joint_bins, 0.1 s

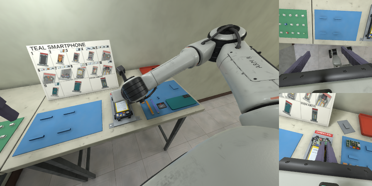R joints 107 37 -113 128 -132 78 -76, 515 -141 50, 71 -5 -71, -7 -100 0, 9. L joints -34 136 55 99 128 -92 44, 418 249 208, 0 0 -100, 0 -100 0, 128. Torso joints 290. Head -28 42. Camera 143 -40 406, 65 -35 -67, -48 -88 0

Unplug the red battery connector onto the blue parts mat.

129 128 129 128 129 128 127 0 128 128 128 128 128 128 128 255 128 128 128
